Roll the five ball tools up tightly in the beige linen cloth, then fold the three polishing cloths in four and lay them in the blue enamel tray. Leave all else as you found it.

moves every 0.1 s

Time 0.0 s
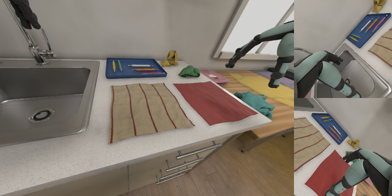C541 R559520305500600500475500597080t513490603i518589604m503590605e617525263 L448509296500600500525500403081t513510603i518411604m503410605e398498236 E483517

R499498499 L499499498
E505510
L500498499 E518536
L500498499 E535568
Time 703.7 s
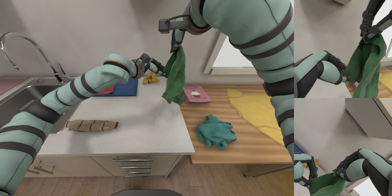C544 R520526340501591542501458591000t514538603i518547605m504545604e584534298 L514551344585552508499517402003t513469605i518452605m503456605e411564302 E500535

Lt500502500m500505500
Lt500496499i500502499m500501499
Lt501484494i499510496m500504497
Lt503473488i499517493m501507495
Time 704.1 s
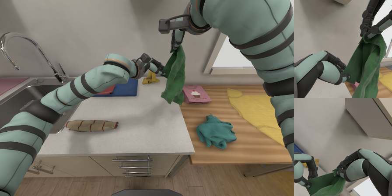C544 R520526340501591542501458591000t514538603i518547605m504545604e584534298 L514551344585552508499517402000t513466604i518454604m503459605e411564302 E500535

Lt504472484i499518491m501509494
Lt503473485m500508495
hold
hold
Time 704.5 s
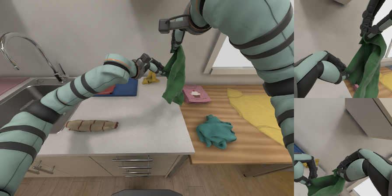C544 R520526340501591542501458591000t514538603i518547605m504545604e584534298 L514551345585552508499517402000t513464603i518454604m505461603e411564302 E500535

hold
hold
L499499499
hold
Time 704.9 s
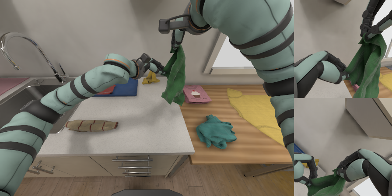C544 R520526340501591542501458591000t514538603i518547605m504545604e584534298 L514551345585552508499517402000t513464603i517454604m506461603e411565302 E500535

hold
hold
hold
hold
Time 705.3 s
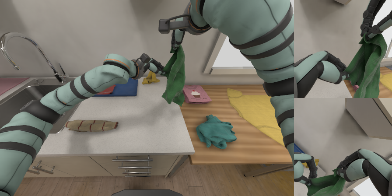C544 R520526340501591542501458591000t514538603i518547605m504545604e584534298 L514551345585552508499517402000t513464603i517454604m506461603e411565302 E500535

hold
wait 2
L499498498500500501500
R502500498500499500500 L495494498501500505500e495487501
R505501498500498501500 L490489497503500508500e492479500
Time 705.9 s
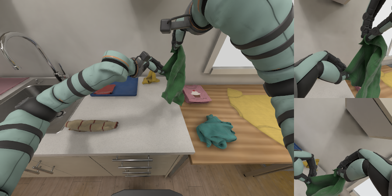C544 R521526340500591542501458591000t514538603i518547605m504545604e584535298 L513550344583555508498518402000t513464603i517454604m506461603e410562302 E500535

R506501499500498502500 L488487496504500510500
R506501499499498501500 L489487496503500511500
R506501498499498501500 L489488496503500511500
R506501498500498502500 L488488497503500510500
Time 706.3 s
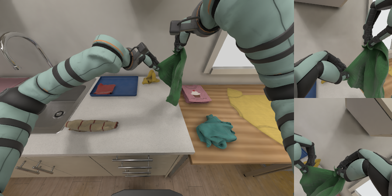C544 R524527340496591541498459591000t514538603i518547605m504545604e587538297 L507545343572568512494523403000t513464603i517454604m506462603e407552301 E500535

R506501499500497501500 L488488497503500510500m499506497
R506501499499497501500 L489488497503500510500
R505502499499498502500m500491495 L490489497504500510500
R504503499499498502500 L491490496504499509500t505474485i499519491
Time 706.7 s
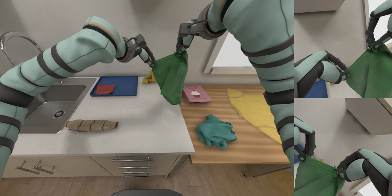C544 R526529340492592540495460592000t514538603i519547605m505545605e589542297 L502541343561577516491527404000t512463603i517453605m503463602e405544300 E500535

R503503499499497502500 L492491497503498508500
R503503499499497502500 L492492497503498508500t504474485m501506497
R504504499499498502500 L491491497504499509500
R504504499499498502500 L491491497504499509500m501506497
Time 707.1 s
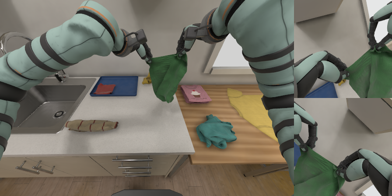C544 R526531340487592538493461592000t514538603i519547605m505545605e591547296 L499538342552583521489531405000t515462603i519453605m505463603e405537299 E500535

R504503499499498502500 L490491497504498508500
R505502499499498502500 L491491497503498508500
R504501499 L493494498502499505500i497522489
hold
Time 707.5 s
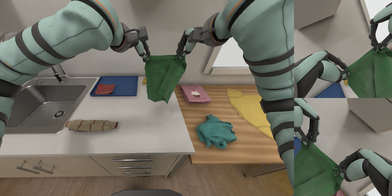C544 R526533340483592535490463592000t514538603i519547605m506547606e592550296 L496536342543587526488534407000t516461603i519452606m504465602e405533299 E500535

Lt501475485
hold
R504498500
hold
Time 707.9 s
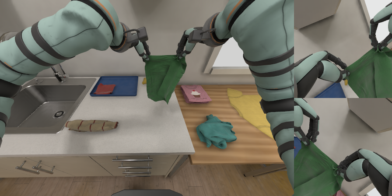C544 R527533340483592535490463592000t514538603i519547605m506547606e592550296 L496536342543587526488534407000t517461603i519452606m504465602e405533298 E500535

hold
L496498499
hold
hold
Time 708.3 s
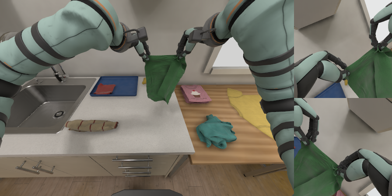C544 R527533340483592535490463592000t514538603i519547605m506547606e592550296 L496536342542587526488534407000t517461603i519452606m504465602e405533298 E500535

hold
hold
hold
R503499500 L500494499
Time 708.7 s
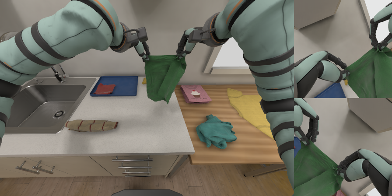C544 R527533340483592535490463592000t514538603i519547605m506547606e592550296 L496536342542587526488534407000t517461603i519452606m504465602e405533298 E500535

R502500500 L504491499
R502500499 L506490499m501504498
R501501499500501500500 L507489499
R499503499499499503500e496512502 L506488498501499502500
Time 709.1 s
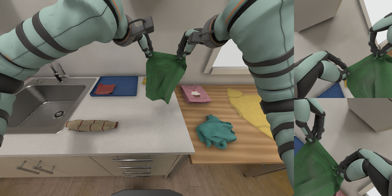C544 R527534340483592536491462592000t513538602i518547605m505547606e592551295 L499532342542587526488534407000t516461603i519453606m504465602e409530299 E500535

R497504499498498506500 L505487498502497504500m501504498
R496505499498498508500 L505487498502497504500
R496505499498497508500 L505487498502497504500t501475485
R496505499498497508500 L505487498502497505500
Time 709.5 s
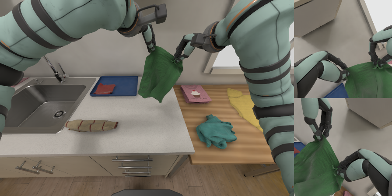C544 R525537340470590531491465593000t513538602i518547605m505547606e592558296 L501527342534589530490536407000t516461603i519453605m504466602e414524299 E500535

R496505499498497508500 L504487498502497505500
R496505499498497508500 L504487498502497504500
R497505499498497507500 L503487498502497504500
R498503499499498504500t502518491i498484493m499492495 L502491498
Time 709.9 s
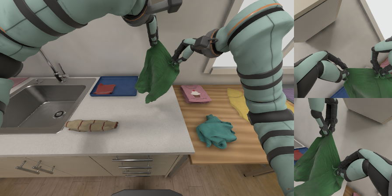C544 R523539340460587528491466594000t513538602i518547605m505547606e591564295 L503523342527590534491537408000t516461602i519453606m504466602e419518298 E500535

Rt501503499i499494498m499498498 Li497522489
Rt500493502i500501500m499502500
Rt501491502i501502500
R500499498t501492502i501502500m499501500 Lm501504497
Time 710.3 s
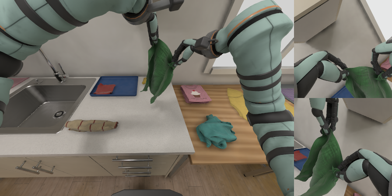C544 R523540340458587527491466594005t513531604i517549605m504549606e591565295 L503522342527590534491537408000t516460602i518453606m504466602e419517298 E500535

Rt501494501m499502499 L499499498500500500500
Rt500495500i500504500m500504499
Rt500497500
hold
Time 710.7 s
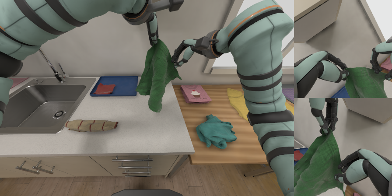C544 R523539340458587527491466594014t513526605i518552605m504552605e591565295 L503522341526590534491537408000t516460602i518453606m504466602e419517298 E500535

Rt500499500i500502500m500502501
Rt500497500i500503500m500504501
R500499499i500503500m500503500
hold
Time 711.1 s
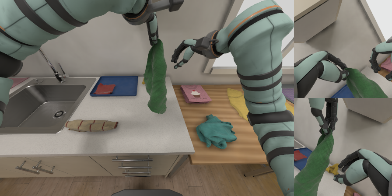C544 R524540340458587527491466594019t513523605i518555605m504556605e591565295 L503522341526590534491537408000t516460602i518453606m504466602e419517298 E500535

hold
hold
Rt500498500i500502500m500502500 L499498499
Rt500496500i500504500m500504500
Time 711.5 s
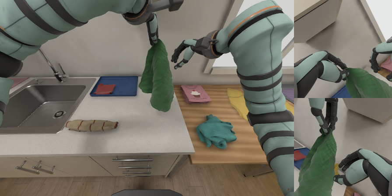C544 R524540340458587527491466594022t513522605i518557605m503557605e591565295 L503522342526590534491537408000t516460602i518453606m504466602e419517298 E500535

R500498498i500503500
hold
hold
hold
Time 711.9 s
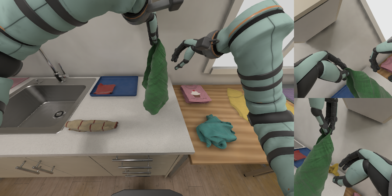C544 R524540340458587527491466594027t512519605i518559605m503560605e592565295 L503522342526590534491537408000t516460602i518453606m504466602e419517298 E500535

R501499499500500501500t500499500i500501500
R508502499499500504500
R516506498498500507500t500499500i500501500m500501500
R521508497497500509500e509525487
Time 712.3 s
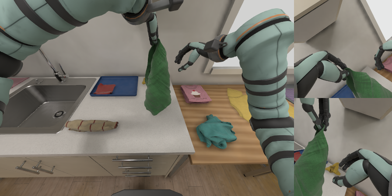C544 R527541340453585526493467594029t512519605i518560605m503560605e595569292 L503522342527590534491537408000t516460602i518453606m504466602e419518298 E500535

R521508497497500509500t500498500i500501500m500502500
R520508498498500509500m500501500
R520508498498500509500i500501500m500501500
R519508498497500509500i500501500
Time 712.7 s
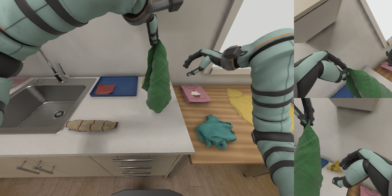C544 R538546339440577522498470595032t512517605i518561606m503562605e598580285 L503522342526590534491537408000t516460602i518453606m504466602e419518298 E500535

R519508498497500509500t500499500i500501500m500501500
R519508498497500509500i500501500e501522487
R518508498498500509500
R511504499499500505500
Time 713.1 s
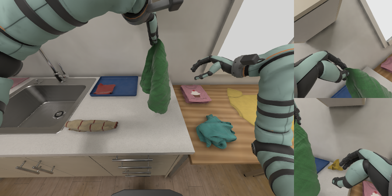C544 R546550338430568520501474596033t512516605i518562606m503562605e600589278 L503522342526590534491537408000t516460602i518453606m504466602e419518298 E500535

hold
hold
hold
hold
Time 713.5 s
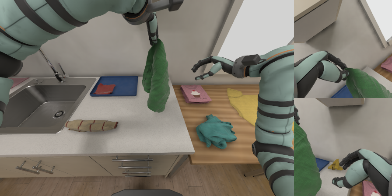C544 R546550339430568519501474597033t512516605i518562606m503562605e600590278 L503522342526590534491537408000t516460602i518453606m504466602e419518298 E500535

hold
R497499499 L499499499
hold
hold
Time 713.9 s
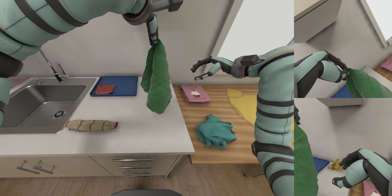C544 R545550339430568519501474597033t512516605i518562606m503562605e600590278 L503522342526590534491537408000t516460602i518453606m504466602e419518298 E500535

hold
hold
R499498498
hold
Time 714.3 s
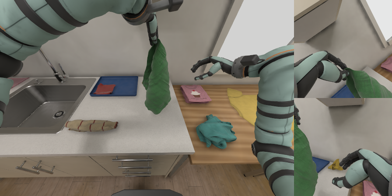C544 R545550338430569519501474597033t512516605i518562606m503562605e600590278 L503522342526590534491537408000t516460602i518453606m504466602e419518298 E500535

hold
hold
hold
hold
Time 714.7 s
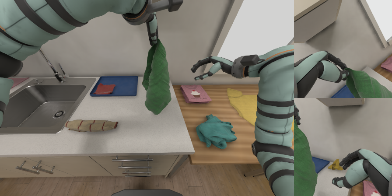C544 R545550338430569519501474597033t512516605i518562606m503562605e600590278 L503522342526590534491537408000t516460602i518453606m504466602e419518298 E500535

R499498499
hold
hold
hold
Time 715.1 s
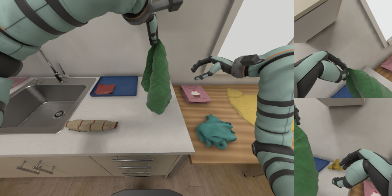C544 R545550339430569519501474597033t512516605i518562606m503562605e600590278 L503522342526590534491537408000t516460602i518453606m504466602e419518298 E500535

hold
hold
hold
hold
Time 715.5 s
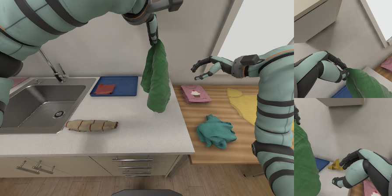C544 R545550339430569519501474597033t512516605i518562606m503562605e600590278 L503522342526590534491537408000t516460602i518453606m504466602e419518298 E500535

hold
hold
hold
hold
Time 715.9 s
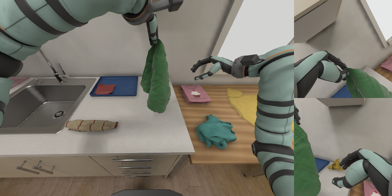C544 R545550339430568519501474597033t512516605i518562606m503562605e600590278 L503522342526590534491537408000t516460602i518453606m504466602e419518298 E500535

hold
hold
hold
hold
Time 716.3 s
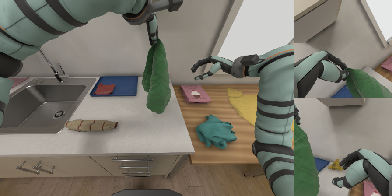C544 R545550339430569519501474597033t512516605i518562606m503562605e600590278 L503522342526590534491537408000t516460602i518453606m504466602e419518298 E500535

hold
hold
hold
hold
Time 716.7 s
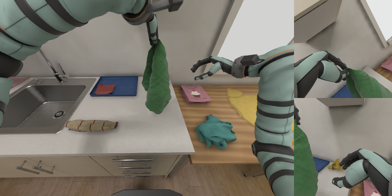C544 R545550339430569519501474597033t512516605i518562606m503562605e600590278 L503522342526590534491537408000t516460602i518453606m504466602e419518298 E500535

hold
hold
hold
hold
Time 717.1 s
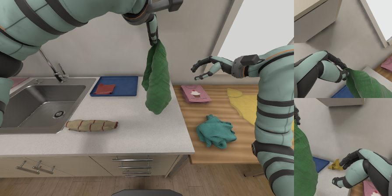C544 R545550339430569519501474597033t512516605i518562606m503562605e600590278 L503522342526590534491537408000t516460602i518453606m504466602e419518298 E500535

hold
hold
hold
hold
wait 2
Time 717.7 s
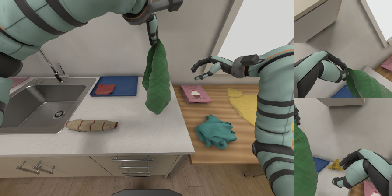C544 R545550339430569519501474597033t512516605i518562606m503562605e600590278 L503522342526590534491537408000t516460602i518453606m504466602e419518298 E500535

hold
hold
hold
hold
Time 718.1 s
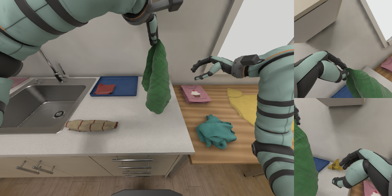C544 R545550339430569519501474597033t512516605i518562606m503562605e600590278 L503522342526590534491537408000t516460602i518453606m504466602e419518298 E500535

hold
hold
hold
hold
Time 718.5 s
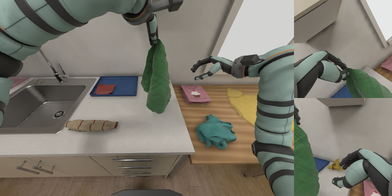C544 R545550339430569519501474597033t512516605i518562606m503562605e600590278 L503522342526590534491537408000t516460602i518453606m504466602e419518298 E500535

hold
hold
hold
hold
R499501498 L498498498500507500500
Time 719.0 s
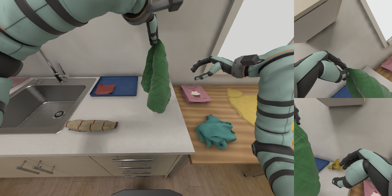C544 R545550339430569519501474597033t512516605i518562606m503562605e600590278 L503522342526590534491537408000t516460602i518453606m504466602e419518298 E500535

R498503498 L498498498500514500500
R498504498 L497498499499516499500
R498504498 L496498499499516499500
R498504498 L497498499500516499500
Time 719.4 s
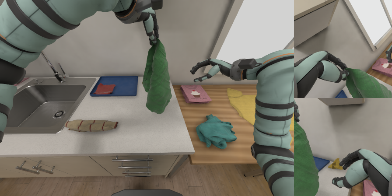C544 R545552338430568520501474597033t512516605i518562606m503562605e600592277 L502522341534591526471536412000t515460602i518453606m504466602e414524299 E500535

R499504497 L498497499500516499500
R499504497 L498498498500516499500
R499504498 L498498498500516500500
R499504498 L498498499500516500500
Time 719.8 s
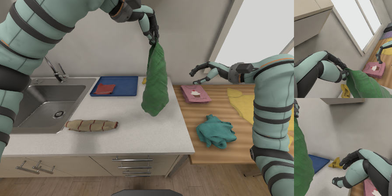C544 R545554338430568520501474597033t512516605i518562606m503562605e599594275 L502522341539590518452537420000t515460602i518453606m504466602e412531301 E500535

R499504498 L498498499499516499500
R499504498 L498498498499516499500
R499503497 L498498498500516500500
R499503497e495506499 L498498499500516500500
